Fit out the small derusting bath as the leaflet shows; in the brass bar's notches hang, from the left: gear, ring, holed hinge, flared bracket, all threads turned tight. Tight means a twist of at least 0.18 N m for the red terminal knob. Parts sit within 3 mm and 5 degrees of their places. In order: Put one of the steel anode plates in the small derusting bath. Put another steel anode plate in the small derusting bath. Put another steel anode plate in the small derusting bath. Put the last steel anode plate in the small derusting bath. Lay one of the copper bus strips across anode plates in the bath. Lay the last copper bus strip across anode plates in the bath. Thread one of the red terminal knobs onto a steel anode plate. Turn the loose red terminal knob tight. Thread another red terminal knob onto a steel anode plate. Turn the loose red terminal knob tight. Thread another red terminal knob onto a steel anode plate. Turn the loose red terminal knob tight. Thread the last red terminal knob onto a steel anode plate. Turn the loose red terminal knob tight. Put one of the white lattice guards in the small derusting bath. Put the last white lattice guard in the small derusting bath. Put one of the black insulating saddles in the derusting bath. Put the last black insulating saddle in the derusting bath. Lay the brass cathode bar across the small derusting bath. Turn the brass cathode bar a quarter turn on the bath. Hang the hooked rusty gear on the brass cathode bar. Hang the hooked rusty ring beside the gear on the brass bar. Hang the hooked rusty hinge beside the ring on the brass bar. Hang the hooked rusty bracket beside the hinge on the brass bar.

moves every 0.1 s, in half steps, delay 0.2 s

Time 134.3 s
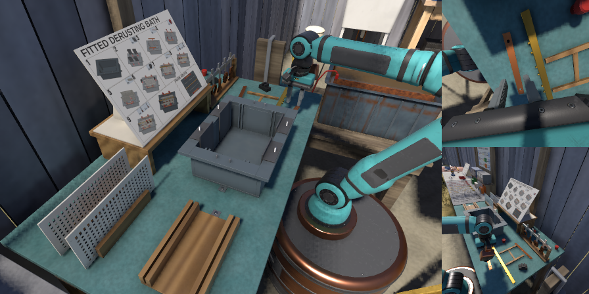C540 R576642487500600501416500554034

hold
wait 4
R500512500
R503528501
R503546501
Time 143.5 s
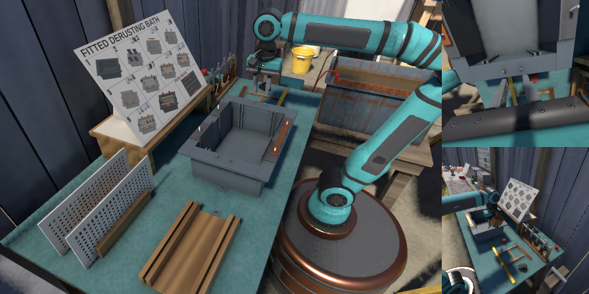C540 R538619468499600496406500534031

R473522651502494499500
R474522650503494501500
R475522651501494502503
R476522650501494502500
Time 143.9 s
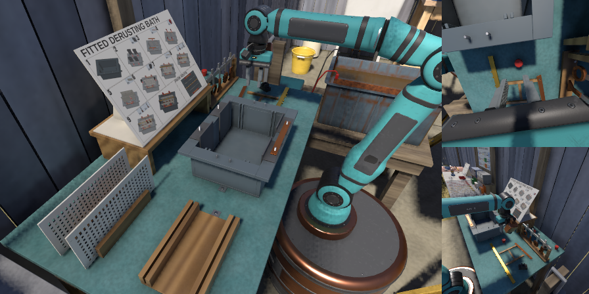C540 R533622490499600495405501531031

R474524650500494500500
R477536640
R478550627500496500500
R484570598
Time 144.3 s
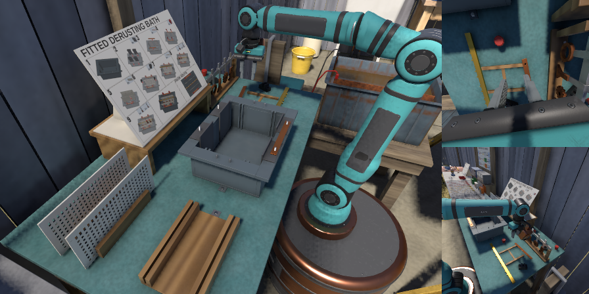C540 R529626513499600495404500528034

R490582569
R494582541
R499572519
R500548508
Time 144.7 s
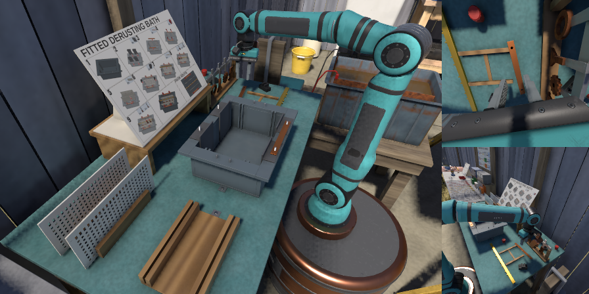C540 R527636528499600494404500527034

R501526502
hold
hold
hold
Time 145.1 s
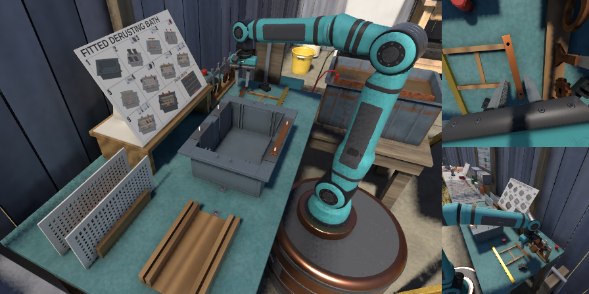C540 R526643530499600494404500527034

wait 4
R503510497502498499500
R503524495
R502544493
R502556493502500499500
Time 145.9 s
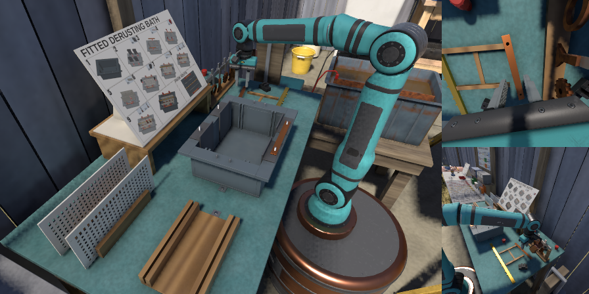C540 R526644530499600495404500527034

R503554495
R503544495
hold
R501512498
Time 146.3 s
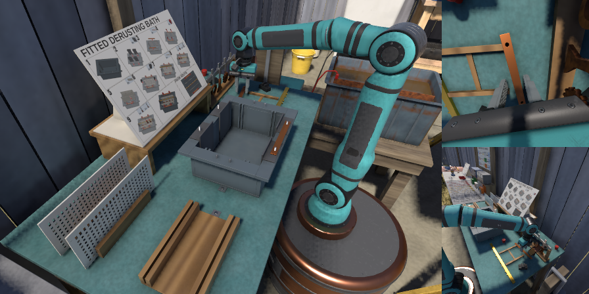C540 R527652529499600496403500526034

hold
hold
R499498498500500500466
hold
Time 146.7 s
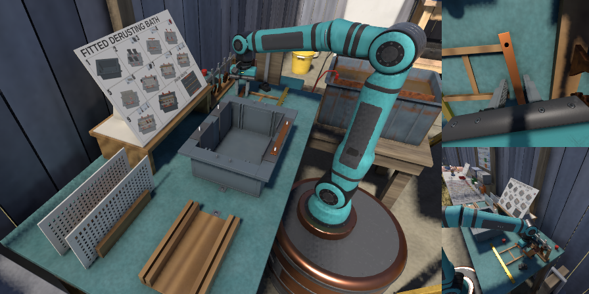C540 R527655529499600496404500526034

hold
hold
R502498499
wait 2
R501478498
R501454498
R500414494
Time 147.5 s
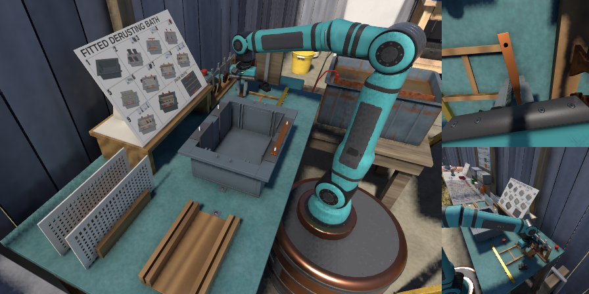C540 R527655529499600496404500526017

R499382490
R491364473
R483362453502502499500
R473378422502504499500
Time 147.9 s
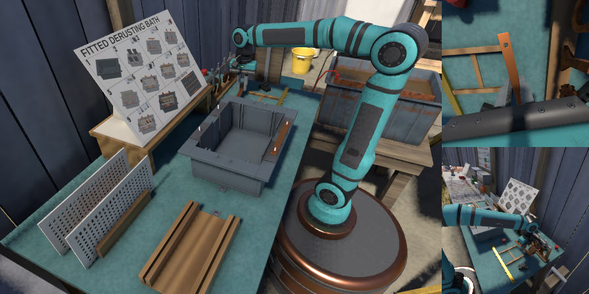C540 R526646528499600496404500526017

R464400396502506499500
R457426375500506500500
R453450364500506500500
R451468356500506500500
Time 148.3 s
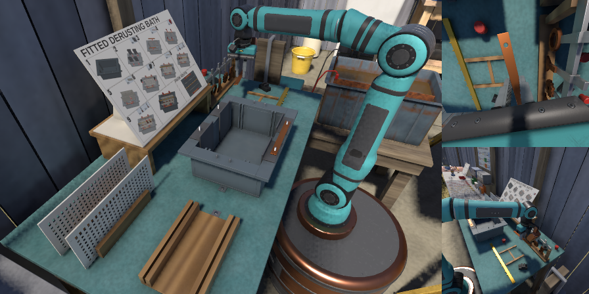C540 R523627519499600497404500528017

R451478352500506500500
R451480350500506500500
R450482352500506500500
R449482353500508500500
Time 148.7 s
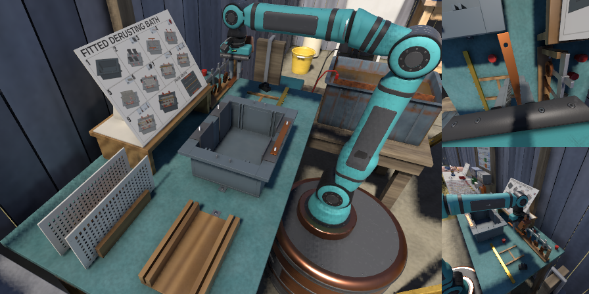C540 R516620499500600498405500531017

R449484352
R449484350501508502500
R449484350
R448484351500508500500
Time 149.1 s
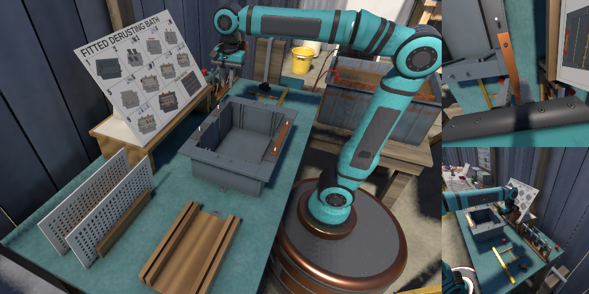C540 R508618477500600499406500535017

R448484351
R449490357500506500500
R455498365500506500500
R466516399
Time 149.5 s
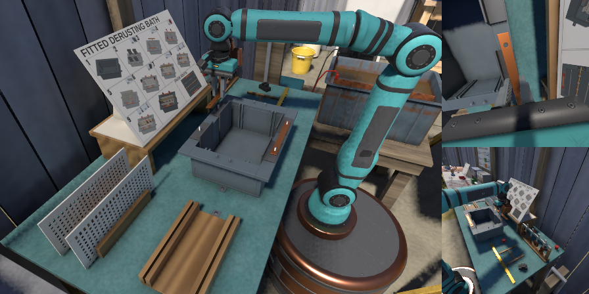C540 R500615455500600500408500538017

R480534439
R492534473
hold
hold
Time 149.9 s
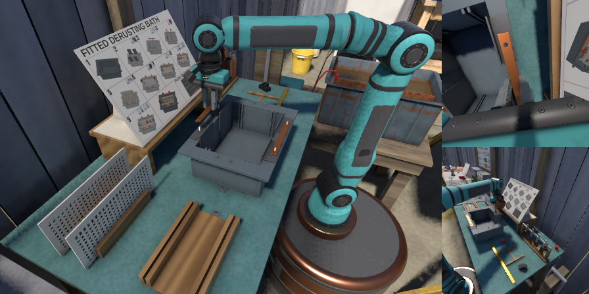C540 R494617437500600501409500540017

hold
hold
hold
hold
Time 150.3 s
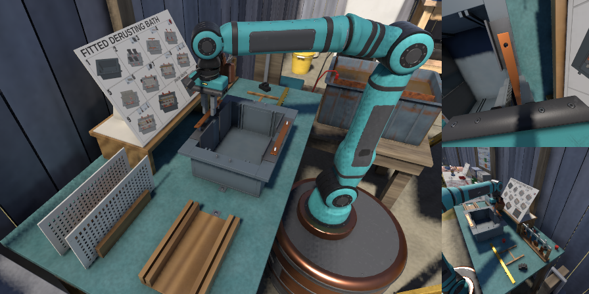C540 R493620436500600500409500540017

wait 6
R503502503498500501500
R503506503496500502500
R504510505
R503512503
hold
hold
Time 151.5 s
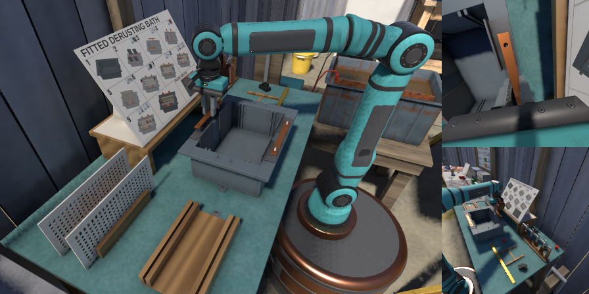C540 R493621437500600499409500540017

hold
hold
R503504501
R503508501
R503514501
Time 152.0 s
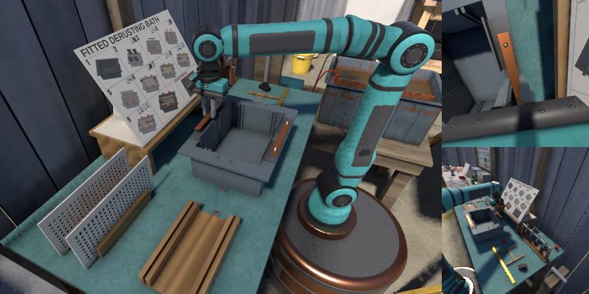C540 R493622437500600499409500540017

R503514501
R503510501
hold
hold
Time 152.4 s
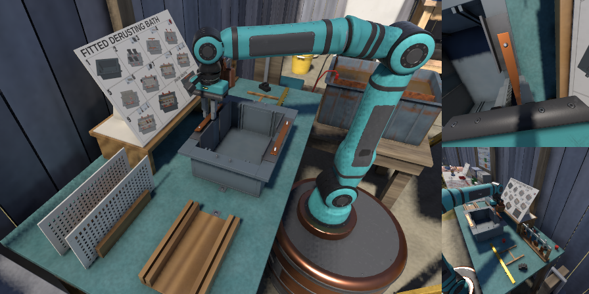C540 R494624437500600499409500540017

hold
R502502499498500501511
hold
hold
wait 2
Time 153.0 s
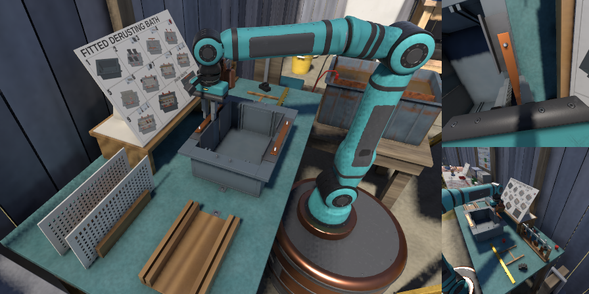C540 R494625437499600499409500541017

hold
hold
hold
R503480501
R506458504
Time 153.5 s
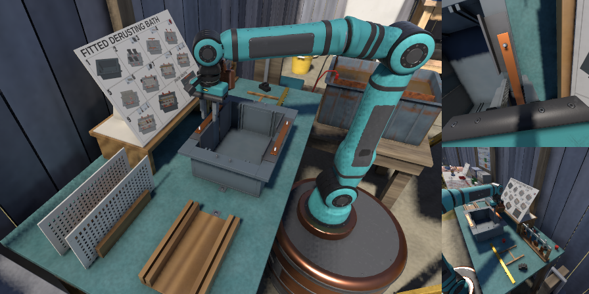C540 R493625437499600498409500541028

R516430517498500501500
R529416535496500502500
R547434562493500503500
R566466587489500505503
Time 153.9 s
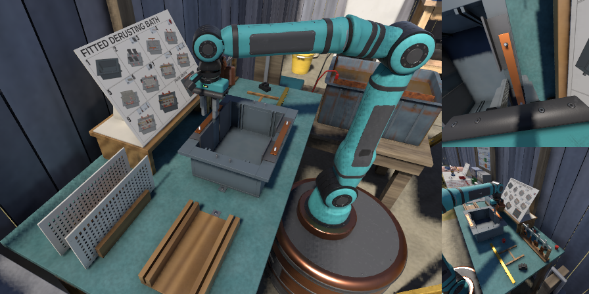C540 R494621437499600498409500541028

R578498603487500506500
R586514613485500506506
R588522615485500506500
R587522615488500507505
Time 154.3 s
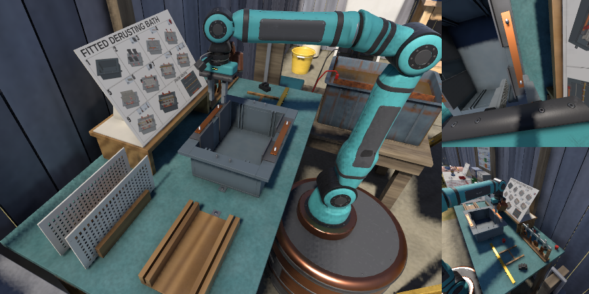C540 R502614448497600493409500540031

R586524614488502507500
R585526614488502507504
R584536611487500505500
R579548606489500504500
